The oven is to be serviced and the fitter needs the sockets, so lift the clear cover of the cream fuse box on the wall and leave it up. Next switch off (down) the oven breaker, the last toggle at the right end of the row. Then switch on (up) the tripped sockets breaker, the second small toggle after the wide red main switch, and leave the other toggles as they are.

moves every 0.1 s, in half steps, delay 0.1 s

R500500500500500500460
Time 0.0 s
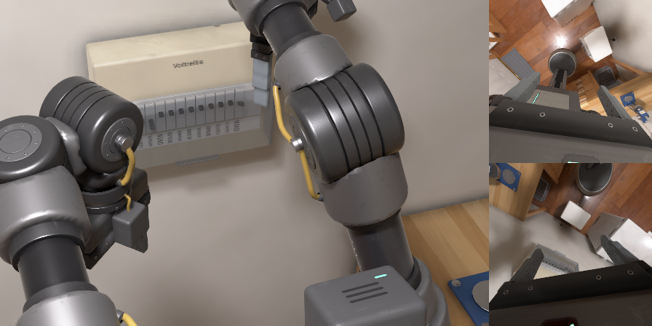C540 R516656482500600500455500410110e528625417 L467670401500600500545500590110e476631333

R506504506498500498460
R517508517496498494460
R531518533493496486460
R544528550487496476460
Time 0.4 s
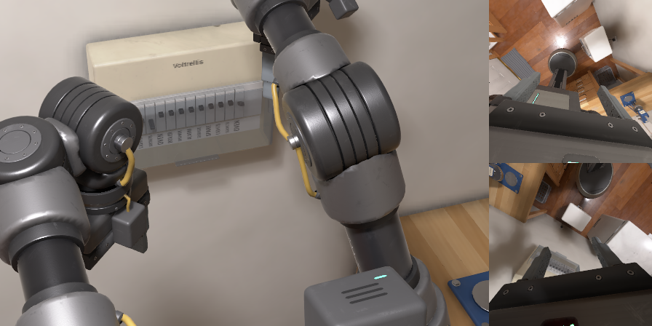C540 R519658485505600497457500410065e526626420 L467670401500600500544500590110e475631333

R550530556483496469460
R546528552481494467460
R539524539481494465464
R533518527481494463500
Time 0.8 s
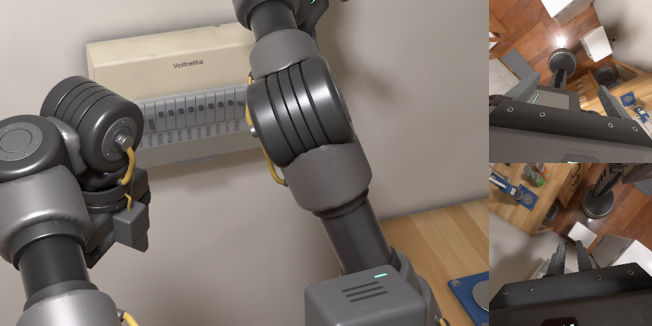C540 R529664496527595485460497409007e515633432 L467670401500600500544500590110e476631333

R527512517483496463500
R526510513483496463500
R524510511483496463500
R520508509485496463500
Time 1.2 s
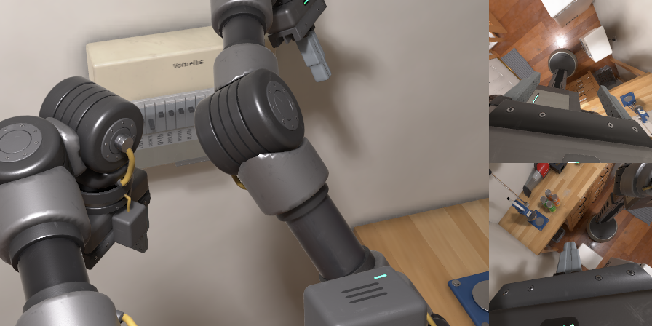C540 R534666499551582475461496408000e502644439 L467670401500600500544500590110e476631333

R516508507485498463500e445560520
R514506502485498463500
R514506498485496463500
R512506496485496463500
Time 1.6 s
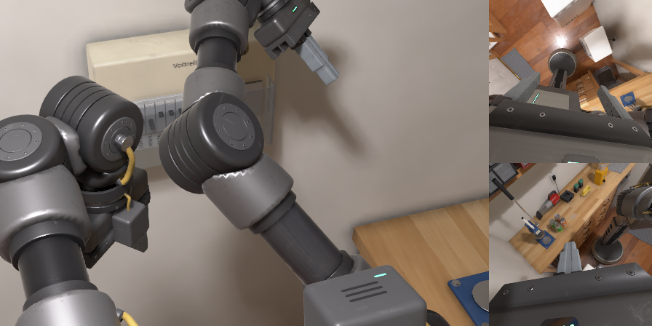C540 R537668500571563468462496407000e490657444 L467670401500600500544500590110e476631333

R508506496485496461500
R506508496485494461500
R506510496485492463500
R504512494487490464500
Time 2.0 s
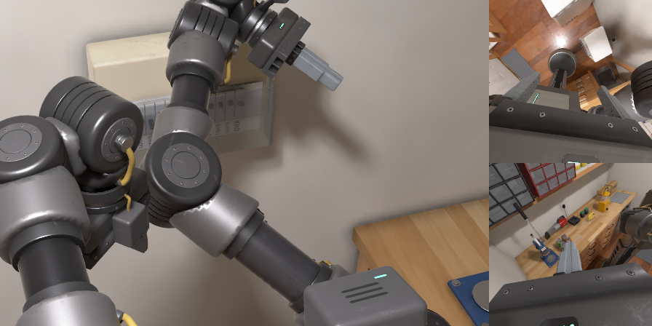C540 R539670499586539466465496406000e480676446 L467670401500600500544500590110e476631333

R504514492487488464500
R502516490487486464500
R500518492489484466500
R498522494489484466500
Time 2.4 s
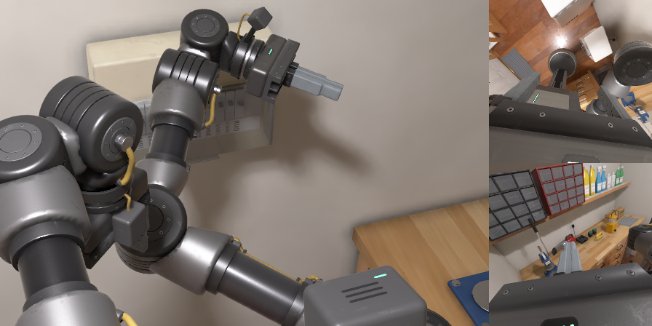C540 R540673497595513473473496404000e471698444 L467670401500600500544500590110e476631333

R498522496491482466500
R498524496491482466500
R496524498489482466500
R494526500489484466500
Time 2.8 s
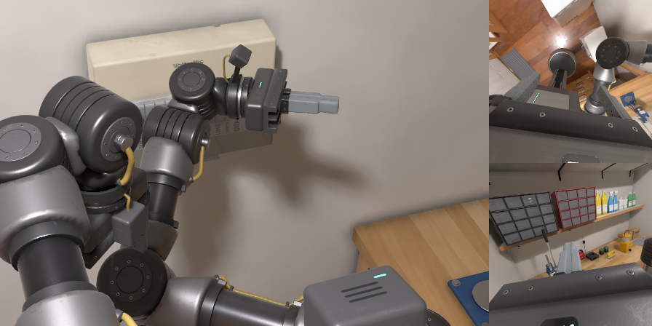C540 R539678497598488485484494401000e469722439 L467670401500600500544500590110e475631333

R490528504491484464500
R488532508491486462500
R484536513491490462500
R481542517493492462500
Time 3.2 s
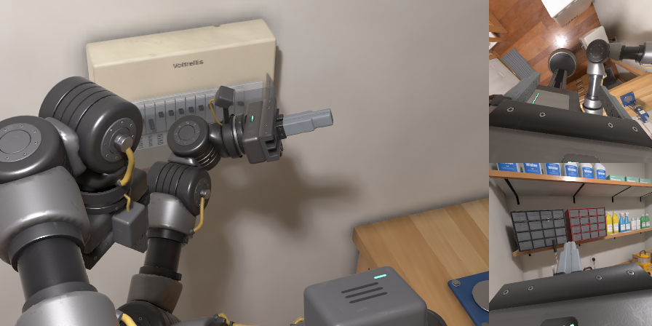C540 R536684498592462496492491401000e472744434 L467670401500600500544500590110e475631333

R479546523493492462500
R477548525493492462500
R475550525491490462500
R473552525489488464500
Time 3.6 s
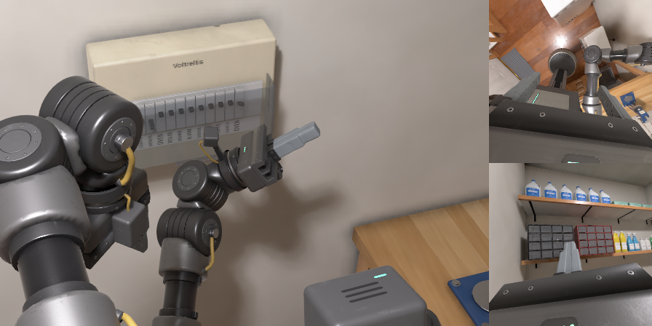C540 R532694503578438504496487401000e482764432 L467670401500600500544500590110e475631333

R471552523489486466500
R469552523487484466500
R467554523485484467500
R465554525485484467500
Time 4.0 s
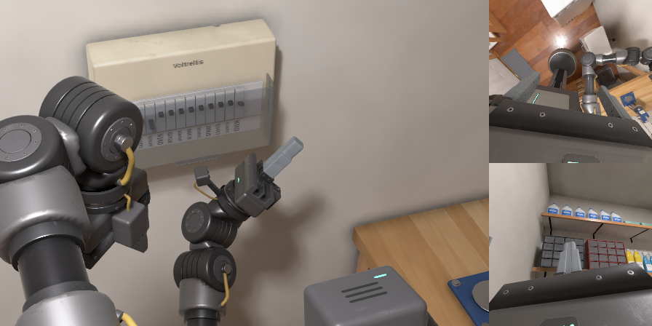C540 R525705508560422518502479402000e493780427 L467670401500600500544500590110e475631333

R461554527483482469500
R459556527483482469500
R455560528481480469500
R451560532481480469500
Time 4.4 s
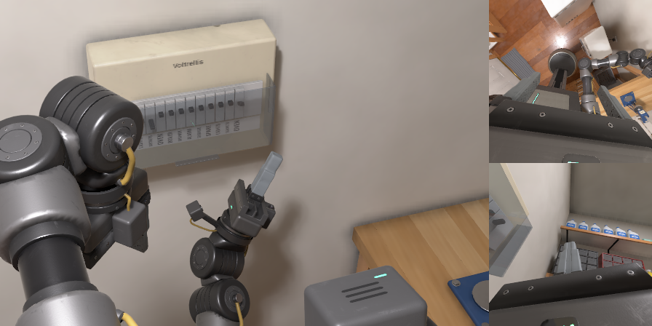C540 R516717514538414535509466406000e503790422 L467670401500600500544500590110e475631333

R451558534481480473500
R449556534479480473500
R449556534477482473500
R449552534475482475500
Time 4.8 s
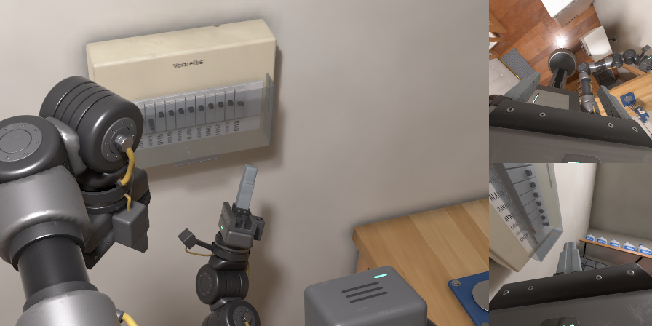C540 R506729521515416551513450414000e512796419 L467670401500600500544500590110e475631333

R451546530473482477500
R453542528473482477500
R459536523475486479500
R467526517479488483500
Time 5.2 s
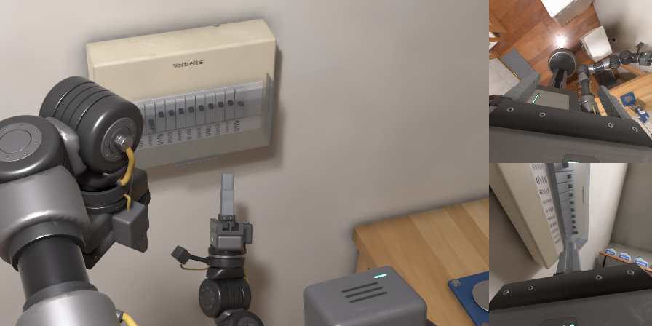C540 R496738527496426567513433427000e516798417 L467670401500600500544500590110e476631333

R478518511484492487500
R486510505490494492500e516508501
R494506504e516508503
hold
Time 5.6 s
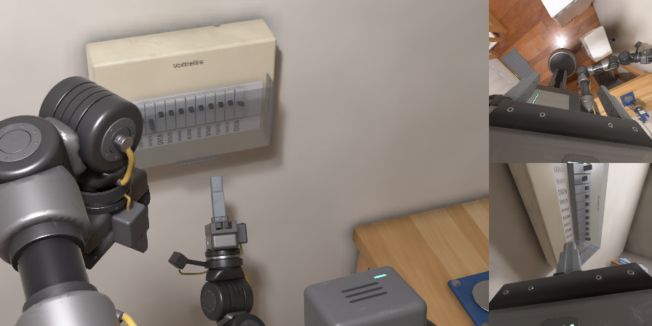C540 R493741529488432572512427433000e519800417 L467670401500600500544500590110e475631333

R500500500
hold
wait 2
R496496506496498500500
R494492514492494498500
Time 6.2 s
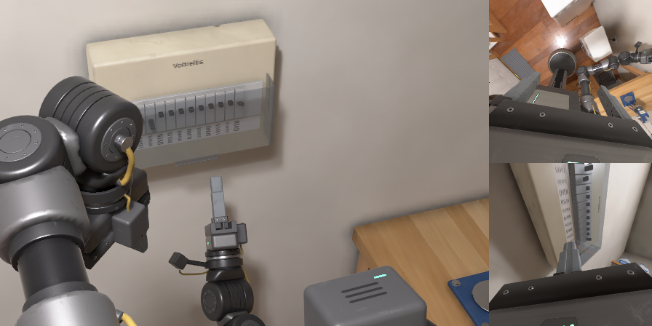C540 R493741529488432572512427433000e518800417 L467670401500600500544500590110e475631333

R487484524488490498500
R483480529486488498500
R483472533490488498500
R485468533494492498500
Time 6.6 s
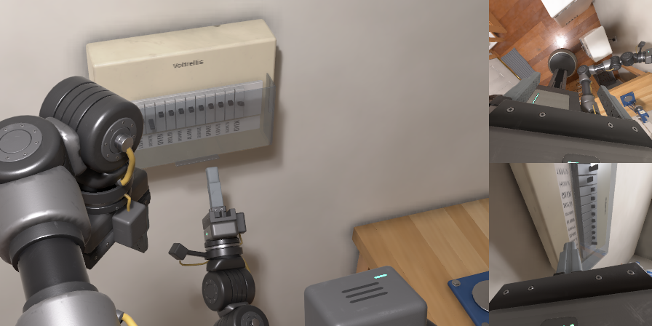C540 R490737534482438577515421440000e517798422 L467670401500600500544500590110e475631333

R491468528
R496472514
R502480496498498500500
R507482480
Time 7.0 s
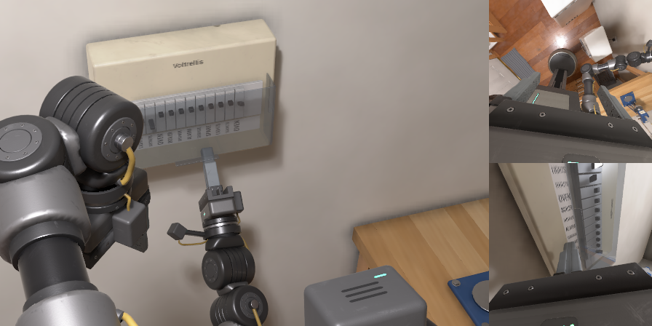C540 R488731539479440577516420442000e515797427 L467670401500600500544500590110e476631333

R513482466496496498500
R515474459494494498500
R520462453494492498500
R522450447494492498500
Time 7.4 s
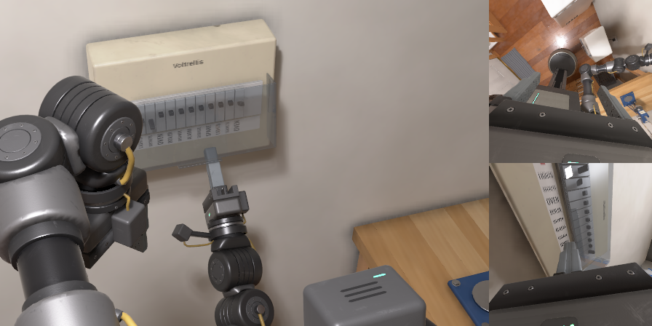C540 R491727532476443579517418446000e516798422 L467670401500600500544500590110e475631333

R524434445492494498500
R522420449492496498500
R515410461492496498500
R511406474492498498500
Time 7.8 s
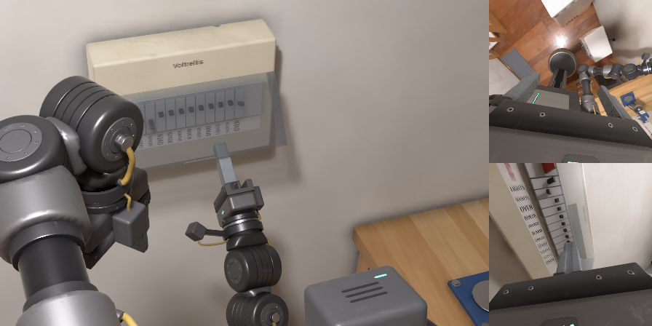C540 R495713521471448580517415451000e511795422 L467670401500600500544500590110e475631333

R510408492492498498500
R510416508492496498500e439440570
R511430518492496498500e455444572
R513450520494498498500
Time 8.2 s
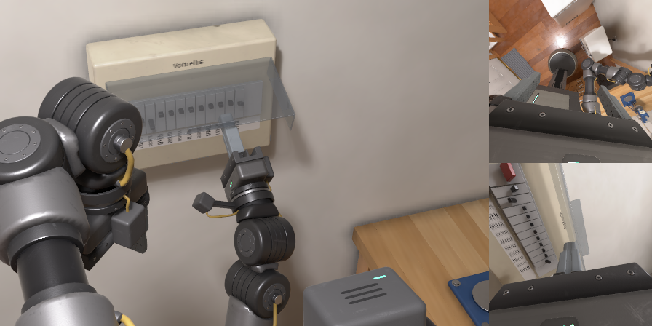C540 R497695520468453583517411457000e499784435 L466670401500600500544500590110e476631333

R513466518
R509476514498498500500
R504486508
R502490504
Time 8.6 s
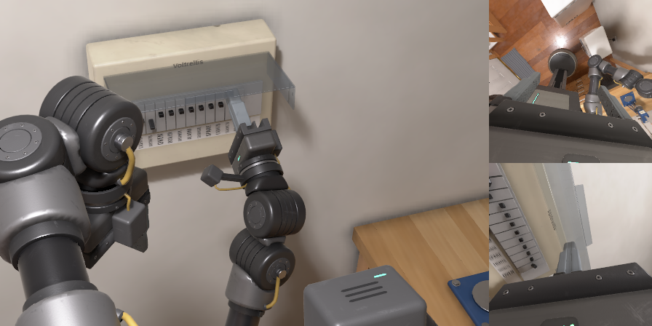C540 R499689523467456583516410459000e499780443 L467670401500600500545500590110e476631333

hold
hold
hold
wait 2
R502508504498500498500
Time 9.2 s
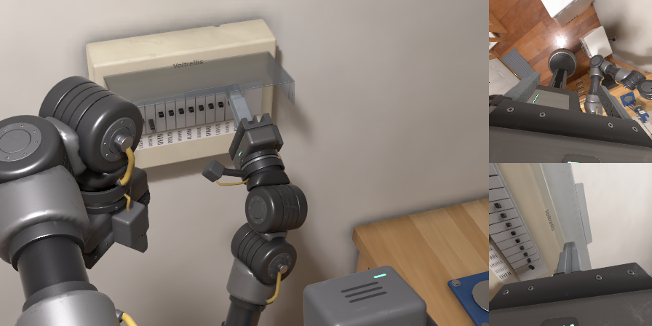C540 R499688524466456583516410459000e499779444 L467670401500600500544500590110e476631333

R506520510494500498500
R509534524488500496500
R515544537484502493500
R518548547482502493500
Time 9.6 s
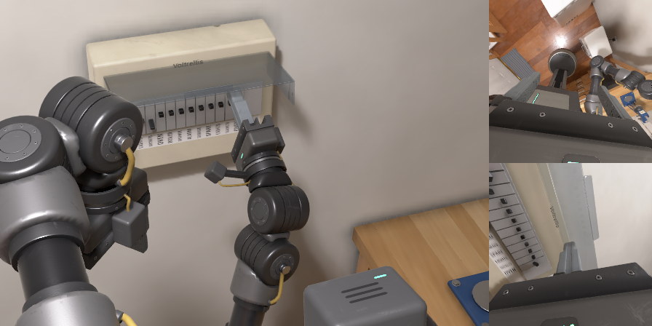C540 R500693527466462586514408465000e503782446 L467670401500600500544500590110e475631333

R518544553484500493500
R518534555484500493500
R516526553486500496500
R507520542490500498500e521498527
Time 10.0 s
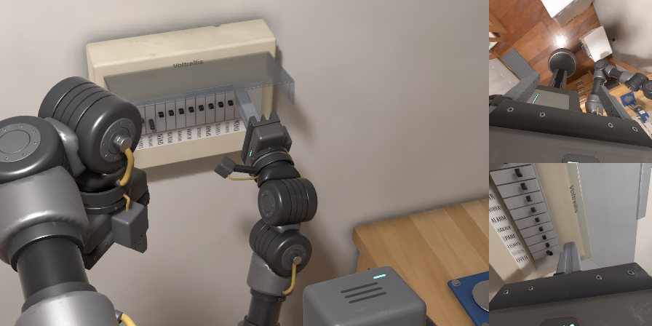C540 R504701538465473590510404475000e512784455 L467670401500600500544500590110e476631333

R497520528e510502508
R496518514498500498500e502504496
R496518506498500498500e500506490
R498516502496502498500e490500488
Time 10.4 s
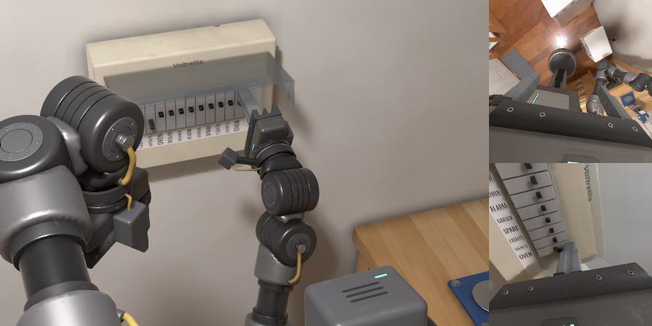C540 R504705543464477591508403478000e514785455 L467670401500600500544500590110e475631333

R502518502494502498500e483496485
R502516502492502498500e474492487
R500518502490502498500e474490487
R500514504492502498500e478492491
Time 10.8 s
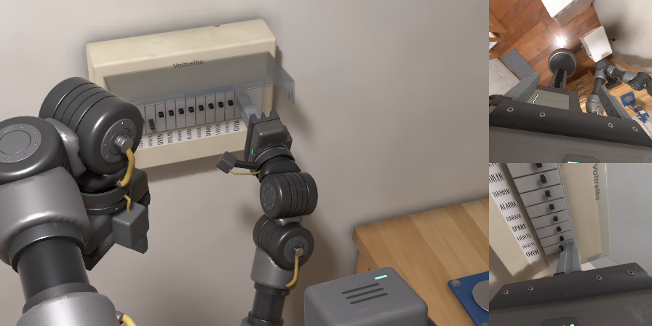C540 R504708543465481592507402482000e510784453 L467670400500600500544500590110e476631333

R500508504496502498500e486494494
Re492496496
hold
hold
